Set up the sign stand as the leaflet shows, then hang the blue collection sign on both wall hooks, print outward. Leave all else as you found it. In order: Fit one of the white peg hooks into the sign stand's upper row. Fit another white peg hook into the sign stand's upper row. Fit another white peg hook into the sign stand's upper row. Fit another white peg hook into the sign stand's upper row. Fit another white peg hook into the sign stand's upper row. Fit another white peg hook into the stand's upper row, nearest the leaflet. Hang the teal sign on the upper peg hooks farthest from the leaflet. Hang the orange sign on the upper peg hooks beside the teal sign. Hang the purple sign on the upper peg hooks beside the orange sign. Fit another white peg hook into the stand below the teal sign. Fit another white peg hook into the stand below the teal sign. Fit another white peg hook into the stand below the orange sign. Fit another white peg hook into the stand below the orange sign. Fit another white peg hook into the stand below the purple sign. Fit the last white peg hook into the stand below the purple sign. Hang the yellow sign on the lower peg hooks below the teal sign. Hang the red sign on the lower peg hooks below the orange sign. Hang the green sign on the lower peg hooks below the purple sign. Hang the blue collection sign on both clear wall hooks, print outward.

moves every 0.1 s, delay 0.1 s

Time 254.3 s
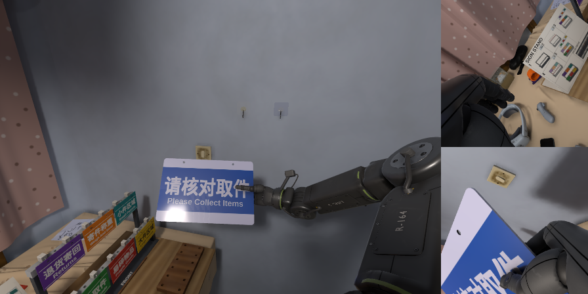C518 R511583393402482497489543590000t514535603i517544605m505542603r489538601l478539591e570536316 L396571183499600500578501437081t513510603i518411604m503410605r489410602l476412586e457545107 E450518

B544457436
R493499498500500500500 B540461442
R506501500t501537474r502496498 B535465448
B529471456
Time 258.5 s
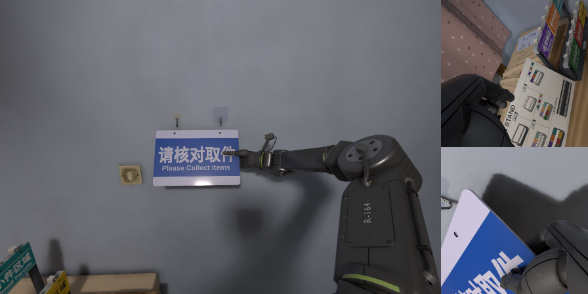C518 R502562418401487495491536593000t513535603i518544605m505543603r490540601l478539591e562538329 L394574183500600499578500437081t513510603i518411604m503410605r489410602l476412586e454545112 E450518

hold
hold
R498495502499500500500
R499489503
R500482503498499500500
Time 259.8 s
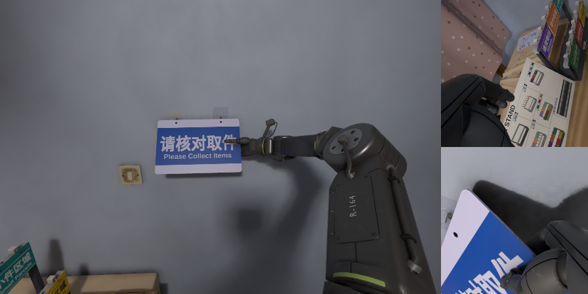C518 R503553423401488495490540591000t513535603i518544605m505543603r490540601l478539591e555533331 L394574183500600499578500437081t513510603i518411604m503410605r489410602l476412586e454545112 E450518

R498504502
R498504502
R497506502
R497508503502500500500
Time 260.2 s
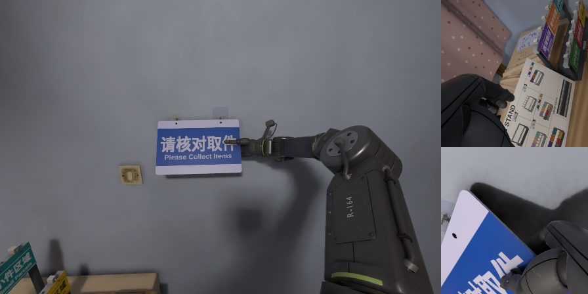C518 R503554424401488495490540591000t513535603i518544605m505543603r490540601l478539591e555534332 L394574183500600500578500437081t513510603i518411604m503410605r489410602l476412586e454545112 E450518

R497509504504500500500
R497509506506501500500
R497509507507501500500
R497508507508501500500
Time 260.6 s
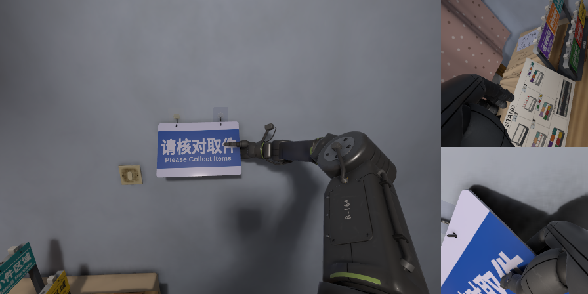C518 R503557426401488494490535593000t513535603i518544605m505543603r490540601l478539591e554537333 L394574183500600499578500437081t513510603i518411604m503410605r489410602l476412586e454545112 E450518

R498506506508501500500m499492495r501497499
R498504504
Rm500493496
Rm501498499
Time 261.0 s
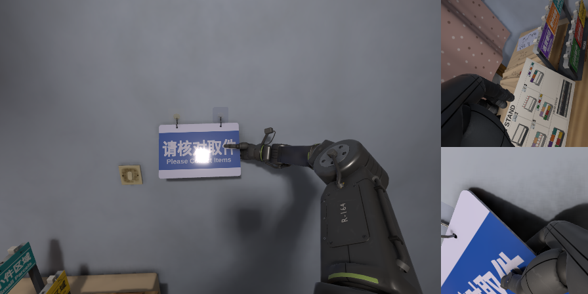C518 R503559428401489494491527596000t513535603i518544605m502542603r490540602l478539591e554541335 L394574183500600499578500437081t513510603i518411604m503410605r489410602l476412586e454545112 E450518

hold
Rt502537475m501495498
hold
hold
R497501498
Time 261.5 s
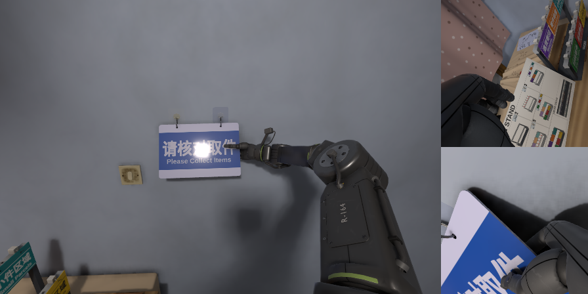C518 R503559428401489494491527596000t513535603i518544605m503543603r490541602l478539591e554542335 L394574183500600499578500437081t513510603i518411604m503410605r489410602l476412586e454545112 E450518

hold
Rm500494496
hold
hold
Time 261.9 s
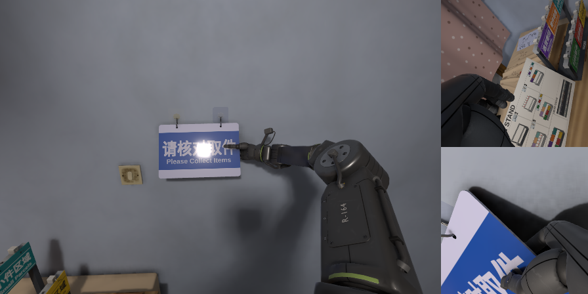C518 R503559428401489494491527596000t513535604i518544605m503543603r490541602l478539591e554541335 L394574183500600499578500437081t513510603i518411604m503410605r489410602l476412586e454545112 E450518

Rt499521490i498485493m501497499r500498499
Rt501500500i500499500m501500500r500500501
Rt500499500i500501500m500501501r500501500l500501500
Rt500499500i499502500m500502500r500502500l500502500
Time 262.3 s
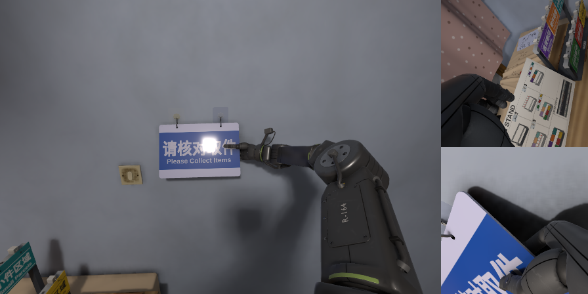C518 R503559428401489494491527596000t514533604i519545606m503543603r490541603l478539591e554541335 L394574183500600499578500437081t513510603i518411604m503410605r489410602l476412586e454545112 E450518

Rt499499499i500502499m500503500r500503500l500503500
Rt499499500i500503500m500503500r500503500l500504500
Rt499494500i500508500m500507501r500508499l499509501
Rr500508499l499511501
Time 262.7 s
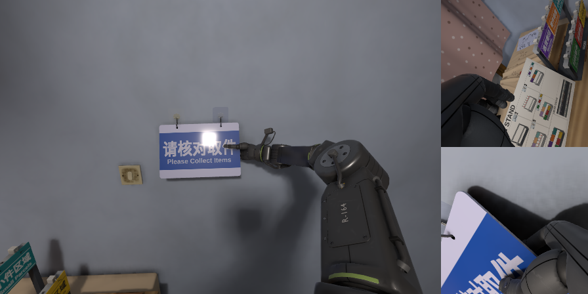C518 R503559428401489494491527596003t513532604i518548606m503546604r490545602l478543591e554542335 L394574183500600499578500437081t513510603i518411604m503410605r489410602l476412586e454545112 E450518

Ri499504499m501505501r499507500
Ri499501500l500506500
hold
Rr500501500
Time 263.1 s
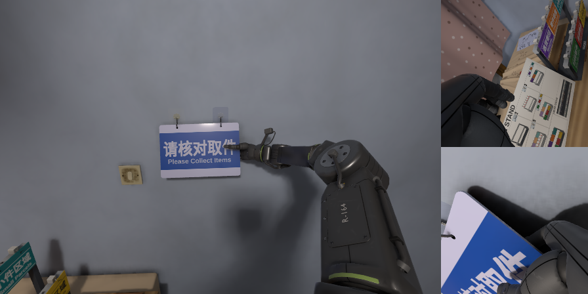C518 R503559428401489494491527596014t513526604i517553605m503552605r489552602l477553592e554542335 L394574183500600499578500437081t513510603i518411604m503410605r489410602l476412586e454545112 E450518

R500501499501503499500i500499500
R505501499502506498500
R509500500502510497500
R511500501503511497500
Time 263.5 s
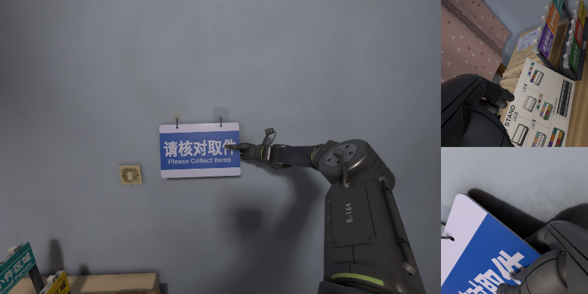C518 R505559428400490499496526596014t513526604i517553606m504553605r490553602l477554592e556541334 L394574183500600499578500437081t513510603i518411604m503410605r489410602l476412586e454545112 E450518

R512500501503512496500
R512501502503513496500
R512501502502513496500
R512501502502513496500
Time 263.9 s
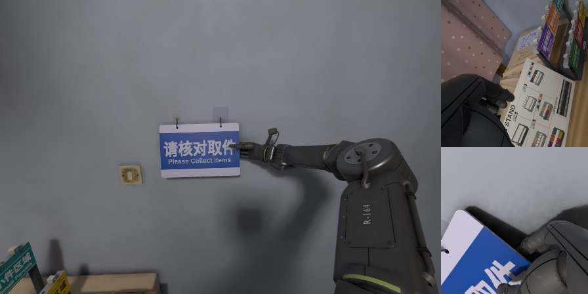C518 R510559429401495513512522597014t513526604i517553606m504553605r490553602l477554592e562539330 L394574183500600499578500437081t513510603i518411604m503410605r489410602l476412586e454545112 E450518

R512501502502513496500
R512501502503513496500
R513502501502511497500
R516503500501507498500
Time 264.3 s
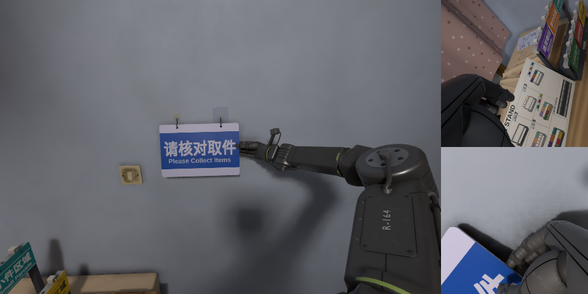C518 R515559430404499528528519594014t513526604i517553606m504553605r490553602l477554592e568541327 L394574183500600499578500437081t513510603i518411604m503410605r489410602l476412586e454545112 E450518

R520503499
R524502497
R524502492500501499500
R522504484
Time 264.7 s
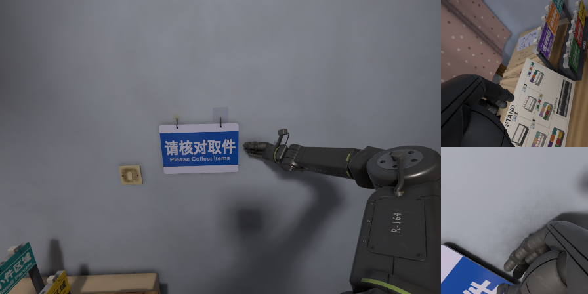C518 R524559430405500532532518593014t513526604i517553606m504553605r490553602l477554592e571540324 L394574183500600499578500437081t513510603i518411604m503410605r489410602l476412586e454545112 E450518

R519506471t500494501i500506500m500506501r500506500l500506500
R516509457t500488501i500512500m500512501r500511500l500511500
R514511448t500483500i500517500m500516500r500513500l499516500
R512512445501500501500m500513500r500512500l500511500
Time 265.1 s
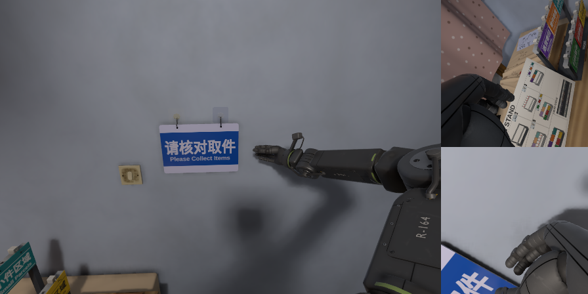C518 R532561420406501533533518593029t513519605i517560606m504560606r490561602l477562592e578537316 L394574183500600499578500437081t513510603i518411604m503410605r489410602l476412586e454545112 E450518

R510511452r500508500
R506509464m500503500r500505500l500503500
R501507478
R497505489
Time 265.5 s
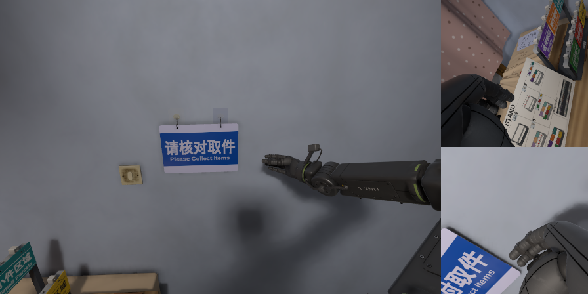C518 R537563405406500533532517593049t512509604i517570605m503570606r490571602l477572592e587535303 L394574183500600500578500437081t513510603i518411604m503410605r489410602l476412586e454545113 E450518

hold
hold
R496501500
hold
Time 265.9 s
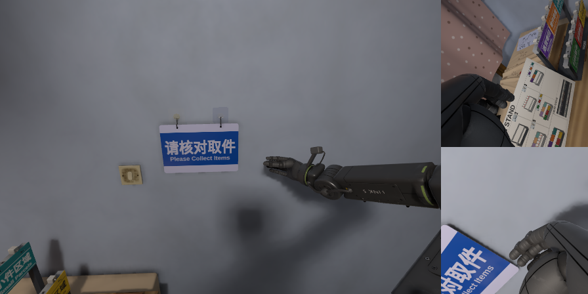C518 R537564402405500533532517593049t512508604i517570605m503571605r489571602l477572592e588535300 L394574183500600499578500437081t513510603i518411604m503410605r489410602l476412586e454544112 E450518

hold
hold
hold
hold
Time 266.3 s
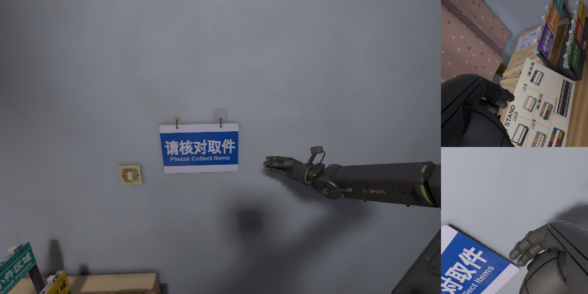C518 R537564403405500532532517593049t512508604i517570605m503571605r490571602l477572592e588535301 L394574183500600500578500437081t513510603i518411604m503410605r489410602l476412586e454545112 E450518

hold
hold
hold
hold
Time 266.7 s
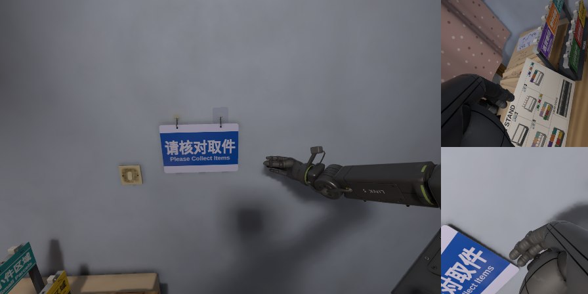C518 R537564403405500532532517593049t512508604i517570605m503571605r490571602l477572592e588535300 L394574183500600499578500437081t513510603i518411604m503410605r489410602l476412586e454545112 E450518

done
